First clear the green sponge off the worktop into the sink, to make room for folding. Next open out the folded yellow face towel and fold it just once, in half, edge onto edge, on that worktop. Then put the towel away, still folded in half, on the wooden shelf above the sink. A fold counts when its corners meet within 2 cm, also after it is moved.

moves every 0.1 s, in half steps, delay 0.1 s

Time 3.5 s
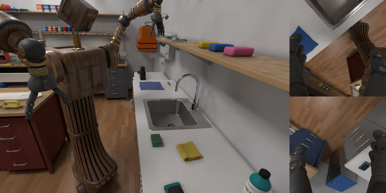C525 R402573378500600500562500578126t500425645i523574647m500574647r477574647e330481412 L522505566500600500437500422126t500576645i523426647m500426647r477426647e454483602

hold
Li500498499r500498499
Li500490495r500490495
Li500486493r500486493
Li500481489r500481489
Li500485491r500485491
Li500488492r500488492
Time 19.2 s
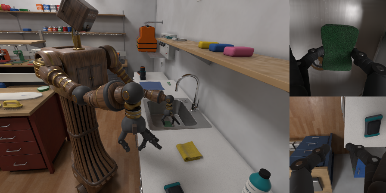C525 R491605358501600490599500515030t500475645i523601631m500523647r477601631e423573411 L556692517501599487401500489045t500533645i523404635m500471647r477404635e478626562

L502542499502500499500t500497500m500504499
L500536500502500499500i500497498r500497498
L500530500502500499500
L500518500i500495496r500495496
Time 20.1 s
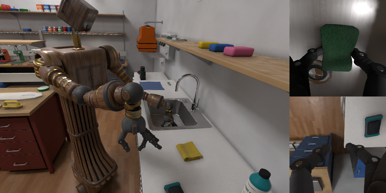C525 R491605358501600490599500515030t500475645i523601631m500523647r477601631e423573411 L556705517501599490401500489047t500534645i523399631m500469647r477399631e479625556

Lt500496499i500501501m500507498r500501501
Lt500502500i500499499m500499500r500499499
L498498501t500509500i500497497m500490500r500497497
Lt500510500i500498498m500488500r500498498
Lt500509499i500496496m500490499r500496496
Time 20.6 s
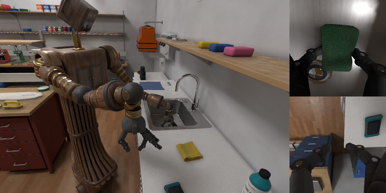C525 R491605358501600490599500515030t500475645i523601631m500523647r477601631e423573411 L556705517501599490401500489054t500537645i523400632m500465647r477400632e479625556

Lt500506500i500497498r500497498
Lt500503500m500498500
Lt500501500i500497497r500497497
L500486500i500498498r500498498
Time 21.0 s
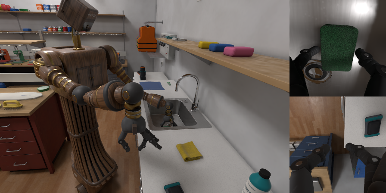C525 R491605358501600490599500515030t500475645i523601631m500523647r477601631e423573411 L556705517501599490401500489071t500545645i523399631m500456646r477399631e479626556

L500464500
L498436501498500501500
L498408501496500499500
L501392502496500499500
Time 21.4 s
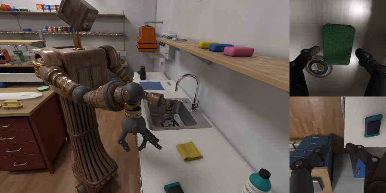C525 R491605358501600490599500515030t500475645i523601631m500523647r477601631e423573411 L556694517502599489401500489071t500545645i523398629m500457647r477398629e478626562

L501386502494500500500
L501384502492500501500
L499384503490500501500
L499384496487500500500
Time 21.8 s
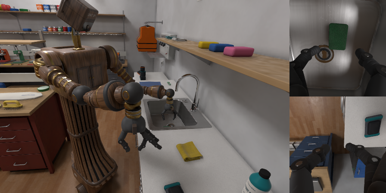C525 R491605358501600490599500515030t500475645i523601631m500523647r477601631e423573411 L556672517503599485401501489071t500545645i523397629m500457647r477397629e481623569

L501386489487498500500
L504392473485498499500
L508400449483498499500
L512414422483496499500
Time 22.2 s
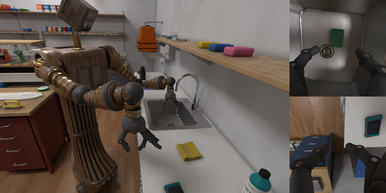C525 R491605358501599490599500515030t500475645i523601631m500523647r477601631e423573411 L557647514504597475401501488071t500545645i523397629m500457647r477397629e487616575

L514430403482494497500
L515442392480494496500
L516446389478494497500
L515446392478494497500
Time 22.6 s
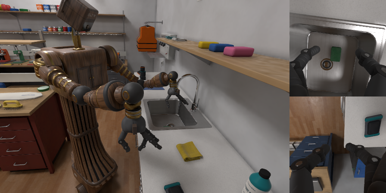C525 R491605358501600490599500515030t500475645i523601631m500523647r477601631e423573411 L560631494507592462401501484071t500545645i523397629m500457647r477397629e492614560

L515446392480494496500
L515448392479494494500
L514448390479494494500
L514448390479492494500
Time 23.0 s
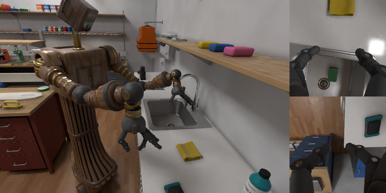C525 R491605358501599490599500515030t500475645i523601631m500523647r477601631e423573411 L564618466512584446402500479071t500545645i523397629m500457647r477397629e494609536

L516446389479492494500
L515448394482494496500
L513450401484494495500
L510460417486494496500
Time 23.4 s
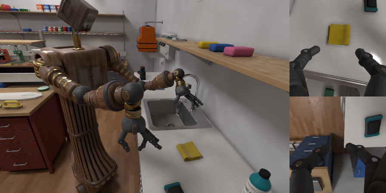C525 R491605358501600490599500515030t500475645i523601631m500523647r477601631e423573411 L567607444516576437403500475071t500545645i523397629m500457647r477397629e494603523

L507470439491494497500
L505482465493496498500
L502492487
hold
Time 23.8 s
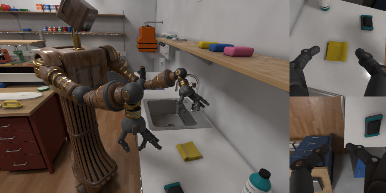C525 R491605357501600490599500515030t500475645i523601631m500523647r477601631e423573411 L569600429520570432404500471071t500545645i523397629m500457647r477397629e494596513

L501498502499500498500
hold
R498502501 L498504501
R498512501e500516500 L498514501e501516502
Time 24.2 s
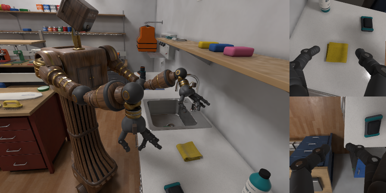C525 R491605358501600490599500515030t500475645i523601631m500523647r477601631e423573411 L569600429521570431404500471071t500545645i523397629m500457647r477397629e493596513

R500526500e500530500 L499526503e500530500
R500540500e500542500 L501538502e500540500
R500548500e498548501 L502548499e498544501
R500554500e498550501 L500554500e496548501
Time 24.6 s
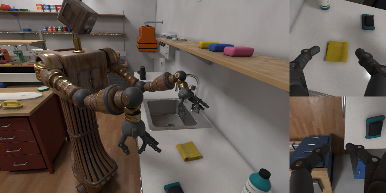C525 R491612358501600490599500515030t500475645i523601631m500523647r477601631e423582411 L569607429521570431404500471071t500545645i523397629m500457647r477397629e493605513

R500548500e498546501 L498550501e498546501
R498540501e500544500 L498540501e500542500
R498540501e500544500 L498538501e500542500
R500542500e500544500 L498540501e500542500
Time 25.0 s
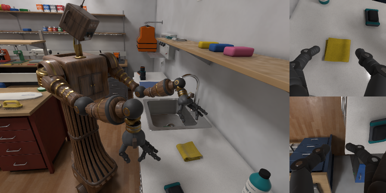C525 R490623358501600490599500515030t500475645i523601631m500523647r477601631e423592411 L569618429521570431404500471071t500545645i523397629m500457647r477397629e493615514

R500540500e500542500 L500540500e500542500
R500540500e500542500 L500542500e500542500
R500538500e500542500 L500540500e500542500
R501532502e500538500 L498532501e502538499
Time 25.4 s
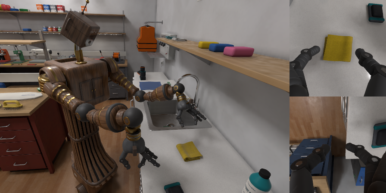C525 R491632358501600490599500515030t500475645i523601631m500523647r477601631e423599411 L569627429521570431404500471071t500545645i523397629m500457647r477397629e493622514

R499522503e502530499 L498520501e502530499
hold
hold
hold
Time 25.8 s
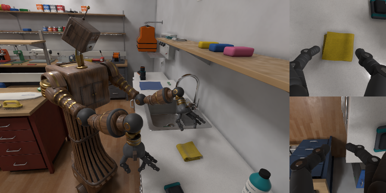C525 R491637358501600490599500515030t500475645i523601631m500523647r477601631e423605411 L569632429521570431404500471071t500545645i523397629m500457647r477397629e494628513

L499502503
hold
L501502497t500496500m500504500
R500500500 L503510491500496500500t500488500m500512500
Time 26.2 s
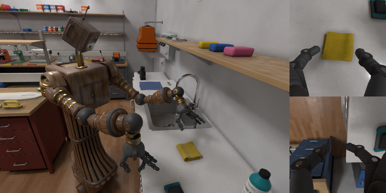C525 R491637358501600490599500515030t500475645i523601631m500523647r477601631e423605411 L569632429521570431404500471071t500545645i523397629m500457647r477397629e494628513

L504520482500492500500t500488500m500512500
L506526479500492500500t500488500m500512500
L507526477500492500500t500488500m500512500
L509526476497490499500t500498500m500503500
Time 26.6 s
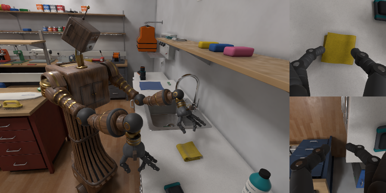C525 R491637358501600490599500515030t500475645i523601631m500523647r477601631e423605411 L570636426523570432406500467048t500534645i523397629m500469647r477397629e492628511

L507526477497490499500t500494499i500503502m500509498r500503502
L508528479500490500500t500497500i500499500m500501500r500499500
L507526477500490500500t500494499i500501501m500508498r500501501
L507526477499490498500t500497500i500498499m500500501r500498499
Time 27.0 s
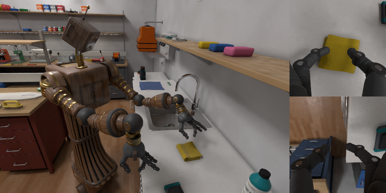C525 R491637358501600490599500515030t500475645i523601631m500523647r477601631e423605411 L573642421528569434408500460033t500528645i523399630m500477646r477399630e490627508

L507526477499492498500t500497499i500500501m500505499r500500501
L507526477497492499500t500492498i500505504m500511497r500505504
L508524479497490499500t500499500i500501500m500498500r500501500
L508526479500490500500t500501501i500497497r500497497
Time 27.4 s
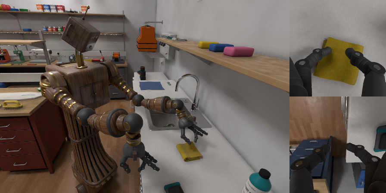C525 R491637358501600490599500515030t500475645i523601631m500523647r477601631e423605411 L574648415533568435411500454023t500523644i523400631m500483645r477400631e489626505

L507526477500490500500i500494495m500493502r500494495
L507526477499492498500
L506528481499492498500
L506528485500494500500
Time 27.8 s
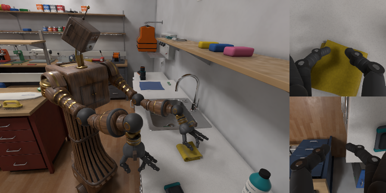C525 R491637358501600490599500515030t500475645i523601631m500523647r477601631e423605411 L576654410538568437414500448028t500524645i523399631m500478646r477399631e488622501

L503530489500496500500
L500530494
L500528500500498500500
L497516511505498503500
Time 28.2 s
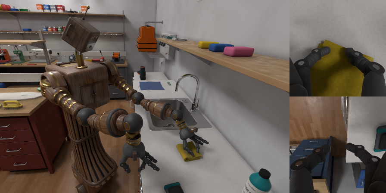C525 R491637358501600490599500515030t500475645i523601631m500523647r477601631e423605411 L577661408540568439416500445028t500524645i523397629m500478646r477397629e489618499

L491504524511500509500
L487498542521500514500
L483496556530500520500
L480498561533500523500
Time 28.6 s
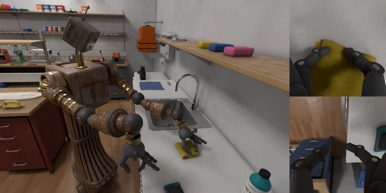C525 R491637358501600490599500515030t500475645i523601631m500523647r477601631e423605411 L575663414535578448417500445028t500524645i523397629m500478646r477397629e489619500

L482496559532500521500
L485498545527500516500t500501500
L491500530518500511500
L494500515
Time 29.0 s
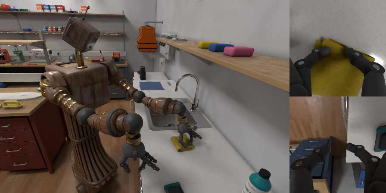C525 R491637358501600490599500515030t500475645i523601631m500523647r477601631e423605411 L571663425524590464417500445028t500524645i523397629m500478646r477397629e491615500

L499500504m500499501
hold
L500500500m500498501
L500498500
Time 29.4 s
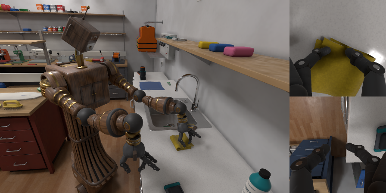C525 R491637358501600490599500515030t500475645i523601631m500523647r477601631e423605411 L571663427522592467417500445028t500524645i523397629m500478647r477397629e492614500

L500492500
L500484500500504500500
L499484503497518499500m500498500
L499490504495534497500m500499500
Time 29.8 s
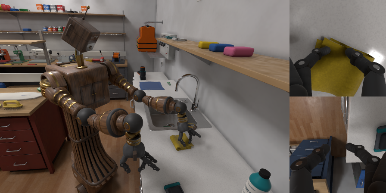C525 R491637358501600490599500515030t500475645i523601631m500523647r477601631e423605411 L571661427521592467415500447030t500524645i523397629m500477647r477397629e492614501

L499500504495542497500m500500499
L499504504493538498500
L499512503496524499500m500501500
L498516501
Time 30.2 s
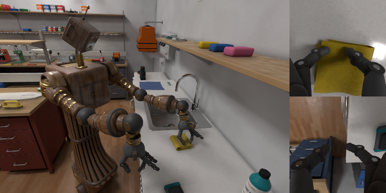C525 R491637358501600490599500515030t500475645i523601631m500523647r477601631e423605411 L571661428513590459404500471030t500524645i523397629m500477646r477397629e494613503

L500508500
hold
hold
hold
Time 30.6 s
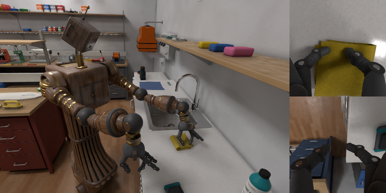C525 R490637358501600490599500515030t500475645i523601631m500523647r477601631e423605411 L571663428511590458403500474029t500524645i523397629m500478647r477397629e495612503

Lt500496500m500505500
hold
Lt500496500m500505500
Lt500495500m500506500
Lm500506500
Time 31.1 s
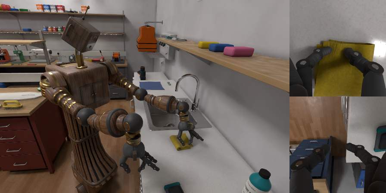C525 R490637358501600490599500515030t500475645i523601631m500523647r477601631e423605411 L570663428511590458403500474022t500521645i523397629m500482647r477397629e495612503

Lt500495500m500506499
Lt500495500m500507499
Lt500495500m500507499
Lt500494500
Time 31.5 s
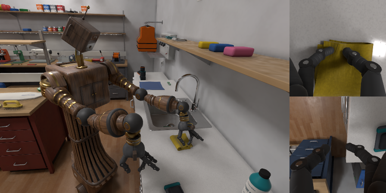C525 R490637358501600490599500515030t500475645i523601631m500523647r477601631e423605411 L570663428511590458403500474013t500518645i523397629m500487647r477397629e495612503

Lt500494500m500506500
Lt500494499m500506499
Lt500498499m500507499
Lt500497499m500505498
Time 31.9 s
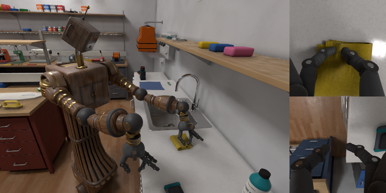C525 R490637358501600490599500515030t500475645i523601631m500523647r477601631e423605411 L570663428511590458403500474008t500515646i523397629m500490648r477397629e495612503

Lt500492497i500501501m500512495r500501501
Lt500487495i500505504m500518491r500505504
Lt500485493i500508507m500521489r500508507
hold
Li500506505r500506505
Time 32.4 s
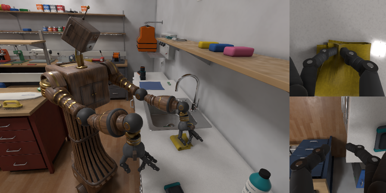C525 R490637358501600490599500515030t500475645i523601631m500523647r477601631e423605411 L570663428511590458403500474002t500512644i523403635m500493646r477403635e495612503

Li500507505r500507505
hold
hold
Rt500496500m500504500 L496480501497506499500i500503502r500503502
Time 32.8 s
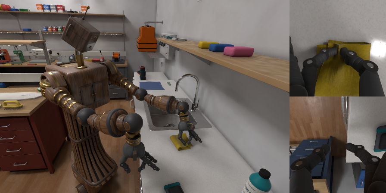C525 R490637358501600490599500515030t500475645i523601631m500523647r477601631e423605411 L570663428511590458403500474002t500512644i523410639m500493646r477410639e495612503

L491458505496510499500i500504502r500504502
Rm500503500 L487444506493514498500
L482436508491516497500i500503502r500503502
L473428515487518498500i500504502r500504502
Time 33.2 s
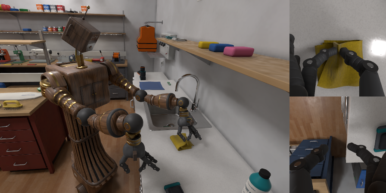C525 R491637358501600490599500515037t500472645i523601631m500527647r477601631e423605411 L568653429509588453402501483001t500512644i523414642m500493646r477414642e495616505

R499496503503502497500 L466420520487522498500
R500488513513504481500 L461416521485524499500i500502501r500501501
R500480525524508465500 L460414524483524499500i500502501r500502501
R498474532530512458500 L458412525482524497500i500502501r500501500
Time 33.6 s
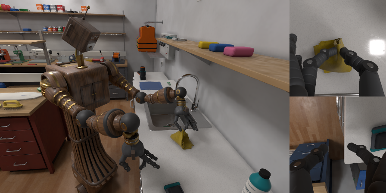C525 R491635360511599497599490513038t500471645i523601631m500527647r477601631e422607410 L561636433502582443400502498001t500512644i523418643m500493646r477416643e495622510

R497472537534514455500 L457412523482526497500r500498499
R498472539536516463500 L457414523481526500500r500500499
R500472538542516473500 L460414526481524500500i500501500r500501500
R504472537544514481500 L456422527481524500500r500501500
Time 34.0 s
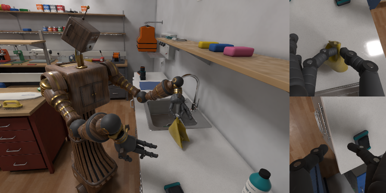C525 R491629369540590518592460495038t500471645i523601631m500527647r477601631e413620406 L551617438492574433402505517001t500512644i523420644m500493646r477418644e497623515

R503474535547512489500 L454430528482524502500i500501500r500503501
R503472535551510496500 L456442525482522502500i500502501
R505472534552508499500 L457452523482518502500r500503501
R503474535551506502500 L455460523482518504500r500502501
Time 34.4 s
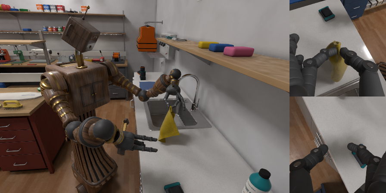C525 R493622378549573548587462469038t500471645i523601631m500527647r477601631e409620402 L540601444479563425406509533001t500512644i523422645m500493646r477421645e500624522

R504474539549502503500 L456464525482518504500
R506474549547500503500 L454468526484518503500t500487495
R508474556546498504500 L452468527484518503500
R507480559541494503500 L452470527487520504500
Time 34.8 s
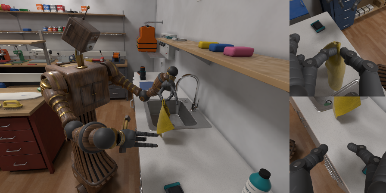C525 R494616389547552571588479458038t500471645i523601631m500527647r477601631e409619402 L529593449468552421411512544001t500512645i523422645m500493646r477422645e501627528

R506486557539492502500 L454470526489522504500
R506494557534490501500 L453468524491524503500
R506498557528490501500 L453470524491524503500
R507498552522490501500 L457472523492524503500
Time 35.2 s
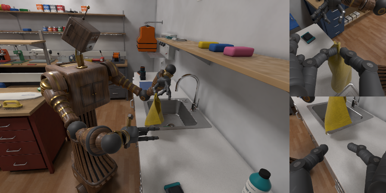C525 R495614400541534584591490459038t500471645i523601631m500527647r477601631e411622404 L520587454455546423418513556001t500512645i523422645m500493646r477423645e502627531

R504500543515492499500 L466478518494522502500
R502500525508496499500 L480486511
R500500506 L494494502501504502500
hold
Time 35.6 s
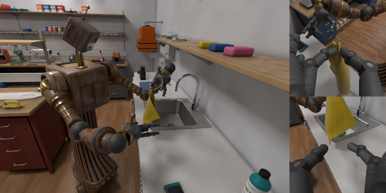C525 R496614408538526589593494463038t500471645i523601631m500527647r477601631e412625409 L513583458446543428425515565001t500512645i523422645m500493646r477423645e503626531

hold
hold
L499500503
hold
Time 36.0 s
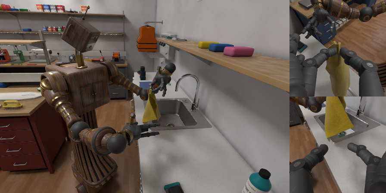C525 R496614408538526589593494463038t500471645i523601631m500527647r477601631e412626409 L513583458445543428426514565001t500512645i523422645m500493646r477423645e503625531

hold
hold
hold
hold
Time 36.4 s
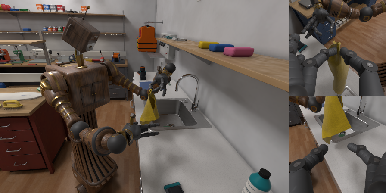C525 R496614408538526589593494463038t500471645i523601631m500527647r477601631e412626409 L513583458445543428426514565001t500512645i523422645m500493646r477423645e503626531

hold
hold
hold
hold
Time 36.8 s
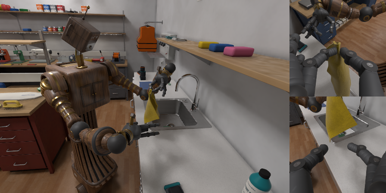C525 R496614408538526589593494463038t500471645i523601631m500527647r477601631e412626409 L513583458445543428425514565001t500512645i523422645m500493646r477423645e503626531

hold
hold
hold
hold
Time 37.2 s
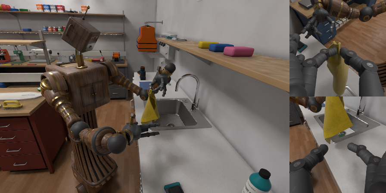C525 R496614408538526589593494463038t500471645i523601631m500527647r477601631e412626409 L513583458445543428425514565001t500512645i523422645m500493646r477423645e503626531

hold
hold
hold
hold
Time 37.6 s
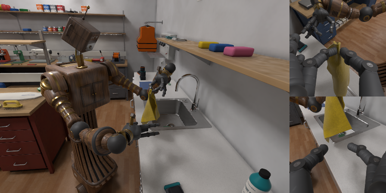C525 R496614408538526589593494463038t500471645i523601631m500527647r477601631e412626409 L513583458445543428425514565001t500512645i523422645m500493646r477423645e503626531

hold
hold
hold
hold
